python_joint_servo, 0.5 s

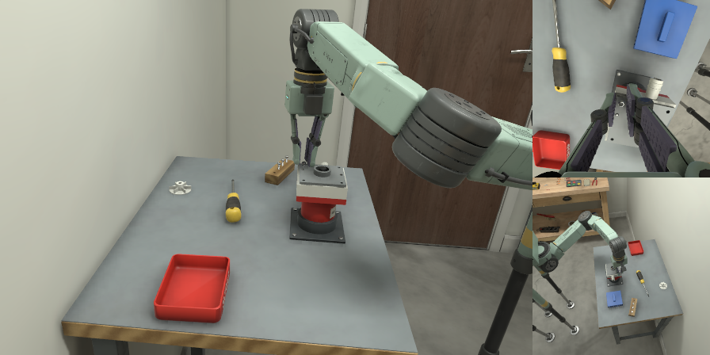R joints -31 105 73 106 71 102 8, 639 -186 141, 1 0 -100, -100 -4 -1, 15. Torso joints 584. Base. Camera 804 616 473, -10 -90 -43, -99 9 4
arm.servo_j([-0.546, 1.827, 1.276, 1.855, 1.244, 1.773, 0.147])
arm.gripper.move(0.015)
torso.move(0.584)
base.move(0.000, 0.000, 0.000)

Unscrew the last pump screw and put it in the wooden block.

arm.servo_j([-0.565, 1.843, 1.275, 1.873, 1.223, 1.762, 1.327])
torso.move(0.583)
